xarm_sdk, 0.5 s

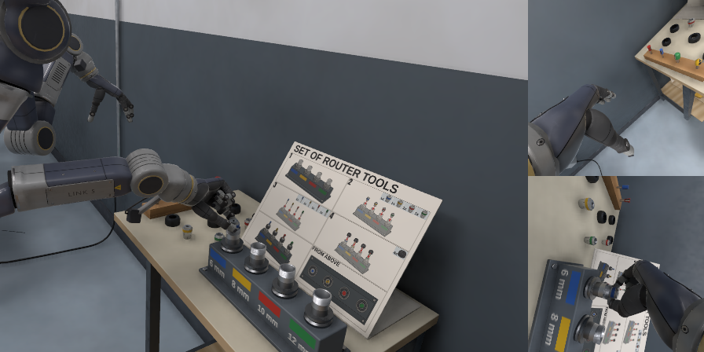R 432 -295 131, 61 -50 -62, 64 77 0, 8, tips 15 32 124, 15 65 125, 7 45 62, -10 43 56, -22 42 50. L 383 339 219, 0 0 -100, -98 19 0, 96, tips 15 12 123, 21 -106 124, 4 -106 125, -13 -107 122, -28 -104 102. Base. Camera -28 -929 529, 61 72 -34, 78 -61 11
right.set_servo_cartesian([432.3, -294.7, 130.8, 179.8, 51.9, 140.0])
right.set_gripper_position(73)
right.move_thumb(14.6, 31.7, 124.0)
right.move_index(14.9, 65.2, 125.1)
right.move_middle(6.8, 44.7, 62.4)
right.move_ring(-10.4, 42.5, 55.6)
right.move_little(-22.1, 41.9, 50.5)
left.set_servo_cartesian([383.2, 339.2, 219.2, -180.0, -0.2, -101.1])
left.set_gripper_position(850)
left.move_thumb(15.0, 12.0, 123.1)
left.move_index(21.1, -105.7, 124.2)
left.move_middle(4.0, -106.2, 125.3)
left.move_ring(-12.5, -106.9, 121.5)
left.move_little(-28.1, -104.4, 102.2)
base.move(0.0, 0.0, 0.0)

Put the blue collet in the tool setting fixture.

right.set_servo_cartesian([432.3, -294.9, 130.2, 179.8, 51.8, 140.0])
right.set_gripper_position(118)
right.move_thumb(14.4, 27.9, 124.1)
right.move_index(14.8, 69.2, 125.3)
right.move_middle(6.7, 44.8, 62.3)
right.move_ring(-10.6, 42.8, 55.3)
right.move_little(-21.7, 41.9, 50.5)
left.set_servo_cartesian([383.5, 339.1, 219.1, -180.0, -0.2, -101.1])
base.move(0.1, 0.0, 0.0)
